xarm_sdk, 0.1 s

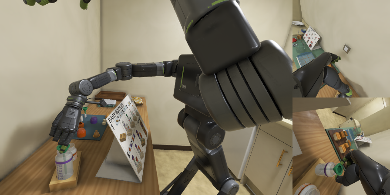R 597 37 980, 37 2 -93, -5 100 0, 22, tips 15 20 125, 15 73 126, 6 43 71, -10 40 63, -21 39 57. L 546 191 1405, 54 -61 -58, -69 -71 12, 96, tips 15 12 123, 21 -106 124, 4 -106 125, -13 -107 122, -28 -104 102. Base. Camera 474 530 1300, -33 -91 -26, -94 32 9
right.set_servo_cartesian([596.8, 37.4, 980.1, 179.9, 21.5, -177.3])
right.set_gripper_position(199)
right.move_thumb(14.8, 20.5, 124.6)
right.move_index(15.2, 72.6, 125.5)
right.move_middle(6.0, 43.4, 70.8)
right.move_ring(-9.6, 40.4, 63.0)
right.move_little(-21.2, 39.1, 56.8)
left.set_servo_cartesian([545.9, 190.6, 1404.5, 168.6, -53.7, -34.8])
left.set_gripper_position(850)
left.move_thumb(15.0, 12.0, 123.1)
left.move_index(21.1, -105.6, 124.2)
left.move_middle(4.0, -106.2, 125.3)
left.move_ring(-12.6, -106.9, 121.5)
left.move_little(-28.1, -104.4, 102.2)
base.move(0.0, 0.0, 0.0)

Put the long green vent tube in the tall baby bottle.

right.set_servo_cartesian([597.1, 36.9, 970.0, 179.9, 21.7, -177.3])
right.set_gripper_position(68)
right.move_thumb(15.0, 24.3, 124.2)
right.move_index(15.4, 68.8, 124.6)
right.move_middle(5.9, 43.4, 70.8)
right.move_ring(-9.7, 40.5, 62.9)
right.move_little(-21.0, 39.1, 56.7)
left.set_servo_cartesian([545.8, 190.4, 1404.5, 168.6, -53.7, -34.8])
base.move(-0.1, 0.1, 0.0)
